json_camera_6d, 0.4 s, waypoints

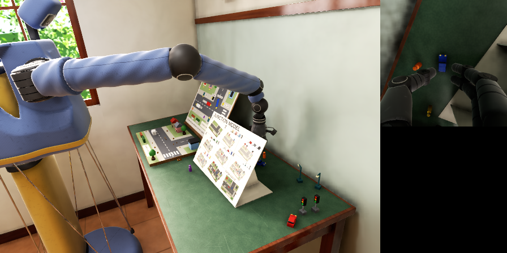R 349 142 1214, 9 91 40, -66 36 -66, 34, tips 0 -29 176, 15 28 178, -15 27 178. Base. Camera 702, -10 -91 -39
{"arm": {"position": [0.349, 0.142, 1.214], "rotation": [0.745, 0.206, -0.634, -0.661, 0.356, -0.661], "gripper": 0.034, "thumb": [0.000, -0.029, 0.176], "index": [0.015, 0.028, 0.178], "middle": [-0.015, 0.027, 0.178]}, "base": [0.000, 0.000, 0.000]}

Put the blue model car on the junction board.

{"arm": {"position": [0.358, 0.173, 1.227], "rotation": [0.738, 0.197, -0.646, -0.668, 0.355, -0.654], "gripper": 0.034, "thumb": [0.000, -0.029, 0.176], "index": [0.015, 0.027, 0.178], "middle": [-0.015, 0.028, 0.178]}, "base": [0.000, 0.000, 0.000]}
